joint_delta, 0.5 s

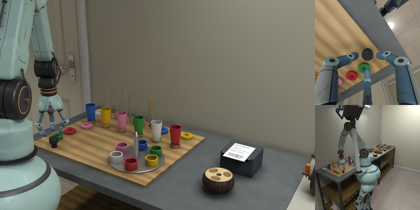R joints -28 20 139 -7 17 -75, 278 152 80, 0 0 -100, -34 94 0, 50, tips 0 -33 146, 28 16 146, -28 16 146. Torso joints 317. Base. Camera -617 -914 683, 79 51 -35, 55 -84 1

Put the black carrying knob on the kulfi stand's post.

R503545501481453518498t500502500i498499500m502499500 B500500500
